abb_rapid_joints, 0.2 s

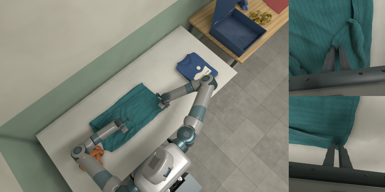R joints 77 73 -121 124 59 -59 62, 375 -410 817, -1 0 -100, 0 -100 0, 12. L joints 69 16 -102 104 65 -78 4, 473 -7 818, 0 0 -100, -100 0 0, 13. Torso joints 802. Base. Camera 131 36 2425, 26 -23 -94, -67 -74 -1
T_ROB_R: MoveAbsJ [77.3,72.7,-120.6,124.5,59.3,-58.9,61.6], vmax, fine, tool0;
T_ROB_R: g_MoveTo 12.4;
T_ROB_L: MoveAbsJ [68.8,15.6,-102.4,104.3,65.1,-78.2,3.7], vmax, fine, tool0;
T_ROB_L: g_MoveTo 13.1;
Set_torso [802.1];
Set_base [0.0,0.0,0.0];

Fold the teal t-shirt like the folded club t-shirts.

T_ROB_R: MoveAbsJ [77.0,72.1,-120.5,124.7,59.0,-59.1,62.5], vmax, fine, tool0;
T_ROB_R: g_MoveTo 6.4;
T_ROB_L: MoveAbsJ [68.6,15.3,-102.7,104.6,65.0,-78.7,4.4], vmax, fine, tool0;
T_ROB_L: g_MoveTo 6.2;
Set_base [0.0,0.1,0.0];
